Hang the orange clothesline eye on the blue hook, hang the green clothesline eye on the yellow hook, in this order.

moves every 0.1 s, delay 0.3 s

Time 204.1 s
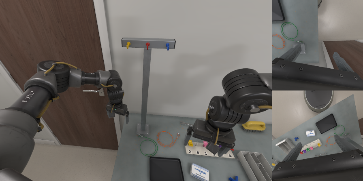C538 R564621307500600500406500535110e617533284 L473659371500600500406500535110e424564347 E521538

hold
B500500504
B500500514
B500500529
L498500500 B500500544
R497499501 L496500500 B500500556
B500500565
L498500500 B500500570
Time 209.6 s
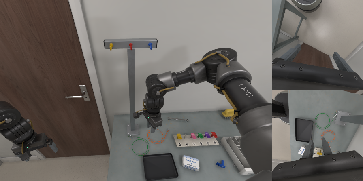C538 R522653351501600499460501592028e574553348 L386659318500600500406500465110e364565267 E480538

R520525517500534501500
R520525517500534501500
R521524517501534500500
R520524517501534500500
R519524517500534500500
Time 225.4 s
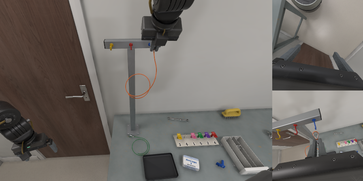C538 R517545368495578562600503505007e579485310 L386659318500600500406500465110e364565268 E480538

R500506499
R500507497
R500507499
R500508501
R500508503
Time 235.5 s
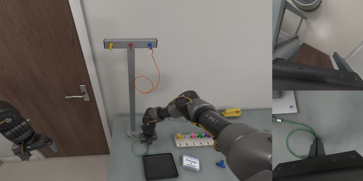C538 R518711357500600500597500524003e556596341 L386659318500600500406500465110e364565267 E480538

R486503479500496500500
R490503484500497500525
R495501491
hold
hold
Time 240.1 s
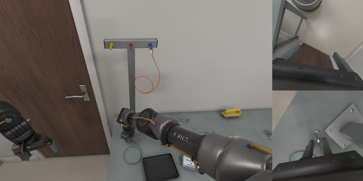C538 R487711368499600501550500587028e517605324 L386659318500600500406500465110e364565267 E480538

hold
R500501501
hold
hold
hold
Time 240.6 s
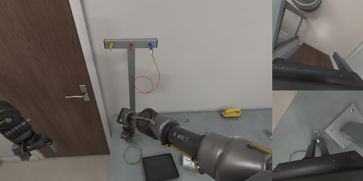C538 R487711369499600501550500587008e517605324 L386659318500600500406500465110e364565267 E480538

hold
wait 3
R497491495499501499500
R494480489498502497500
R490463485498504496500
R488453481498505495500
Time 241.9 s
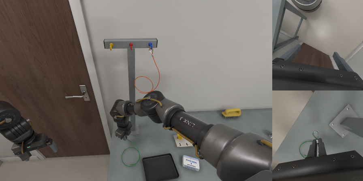C538 R482693361505600499555498583007e521588335 L386659318500600500406500465110e364565267 E480538

R497441495506508503500
R498442496507508504500
R498442498507509505500e516456506 Le500501500
R498441498508509505500e513451503
R499441498508509505500e510447499
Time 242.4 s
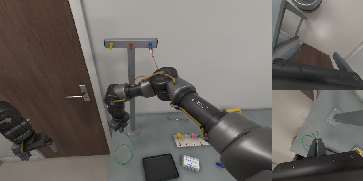C538 R479661357503600507566493575007e532563344 L386659318500600500406500465110e364564267 E480538

R498441498509509506500e509449496
R499441498509510506500e508446492
R498441498509510507500e507446488
R498441499509510507500e506448485
R498442500508510507500e505449481
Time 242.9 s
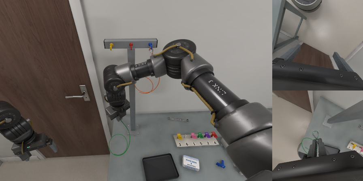C538 R478634356496598520577490563007e537543344 L386659318500600500406500465110e365565267 E480538

R498442501508511506500e505451479
R498441503508511506500e504449474
R499441504508510506500e505454474
R499441505507510506500e506460474
R499441507507510506500e505460470
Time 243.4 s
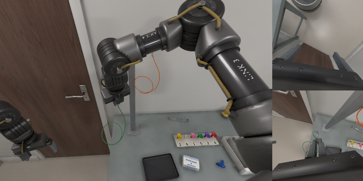C538 R477601356489592538589492545007e540511333 L386659318500600500406500465110e364565267 E480538

R500441509507510505500e503463469
R500441510508510505500e502469472
R499441510508510505500e499471469
R499444511508510504500e496472466
R499453510507508503500e495479472
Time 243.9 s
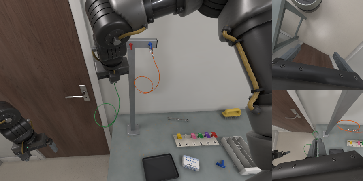C538 R477571359488585552596497527007e543492319 L386659318500600500406500465110e364565267 E480538

R500465508505506502500e496488483
R500481505503503501500e498494492
hold
R501500502
hold
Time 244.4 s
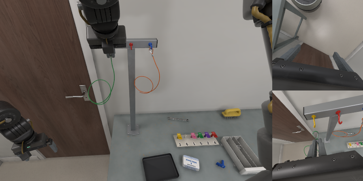C538 R476548364491578562599501514007e542484309 L386659318500600500406500465110e365565268 E480538

hold
hold
hold
hold
hold
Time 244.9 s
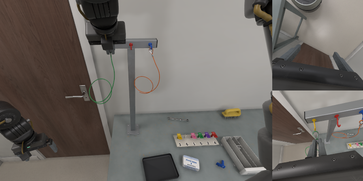C538 R476547364491577563599501514007e541483308 L386659318500600500406500465110e364565267 E480538

hold
hold
hold
R499499505
R498498511
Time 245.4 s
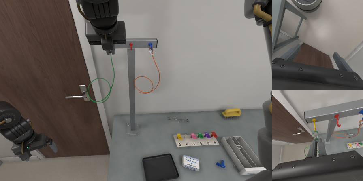C538 R476547364491577563599501514007e541483308 L386659318500600500406500465110e364565267 E480538

R498499515
R498502514
R498505509
R499506503
R500506499
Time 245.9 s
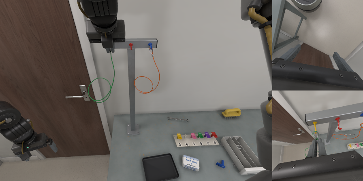C538 R476546368491577563599501514007e540484309 L386659318500600500406500465110e364565267 E480538

R501507499
R501508500
R500508501
R500508502
R500506504
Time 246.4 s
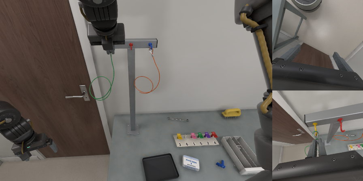C538 R475549370491577563599501514007e540486311 L386659318500600500406500465110e364565267 E480538

R500504503
hold
hold
hold
hold
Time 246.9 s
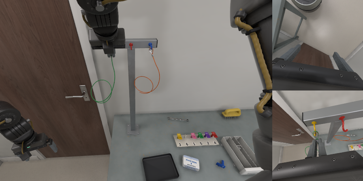C538 R475553371491577563599501514007e539488313 L386659318500600500406500465110e365565267 E480538

hold
hold
hold
hold
hold
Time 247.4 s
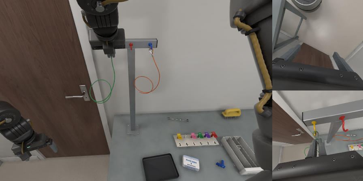C538 R475553371491577563599501514007e539488313 L386659318500600500406500465110e364565267 E480538

R501499500500500500521
hold
hold
R500500499
R500500497
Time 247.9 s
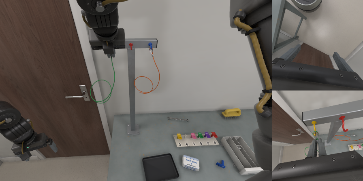C538 R475553371491577563599501514017e539488313 L386659318500600500406500465110e365565267 E480538

R500499490
R501497481
R502495470
R502494463e503486482
R502494460
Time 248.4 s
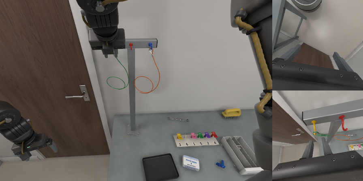C538 R475553369491577563599501514028e540486311 L386659318500600500406500465110e365565267 E480538

R501494462
R501495469e500487479
R500497479e499487478
R501499490
hold
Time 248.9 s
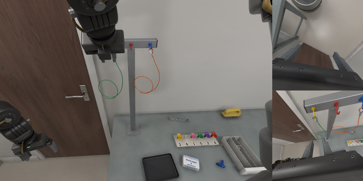C538 R476550352491577563599501514028e541481305 L386659318500600500406500465110e364565268 E480538

R501500500
hold
R500500500
hold
hold
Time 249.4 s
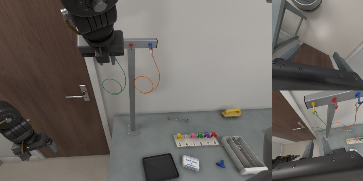C538 R476549347491577563599501514028e541478299 L386659318500600500406500465110e364565267 E480538

hold
hold
hold
hold
hold
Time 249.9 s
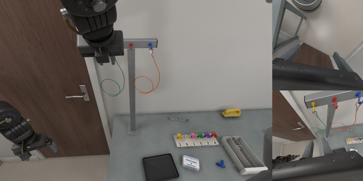C538 R476549347491577563599501514028e541478299 L386659318500600500406500465110e365565268 E480538

hold
hold
hold
hold
hold
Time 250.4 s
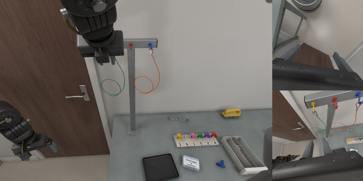C538 R476549347491577563599501514028e541478299 L386659318500600500406500465110e364565267 E480538

hold
hold
hold
hold
hold
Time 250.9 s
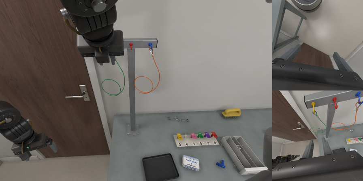C538 R476549347491577563599501514028e541478299 L386659318500600500406500465110e364565267 E480538

hold
hold
hold
hold
hold
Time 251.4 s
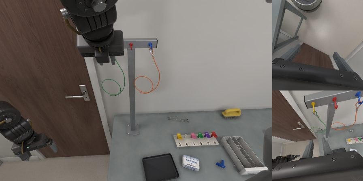C538 R476549347491577563599501514028e541478299 L386659318500600500406500465110e364565267 E480538

done
